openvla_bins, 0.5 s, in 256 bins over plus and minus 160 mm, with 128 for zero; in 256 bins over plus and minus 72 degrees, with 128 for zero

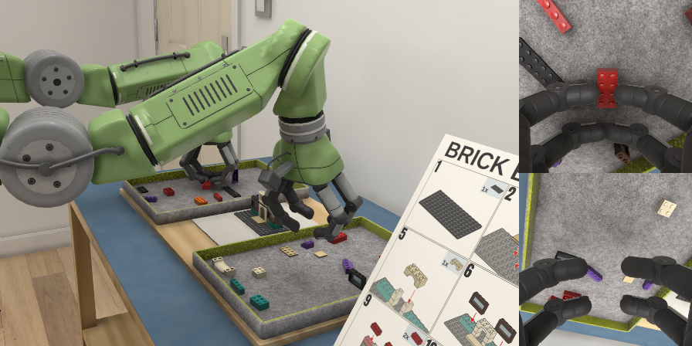R 78 79 816, 14 87 48, -79 -20 58, 24, tips 18 -20 130, 18 20 130, -18 20 131, -18 -20 131. L -105 20 1238, -1 95 30, -98 -7 21, 10, tips 18 13 131, 18 -13 130, -18 -6 131, -18 6 131. Base. Camera 425, 1 -95 -31

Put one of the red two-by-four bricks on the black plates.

128 128 128 128 128 128 49 128 128 128 128 128 128 128 128 128 128 128 128 128 111 122 128 128 128 0 128 126 127 128 131 127 128 131 126 128 125 126 128 128 128
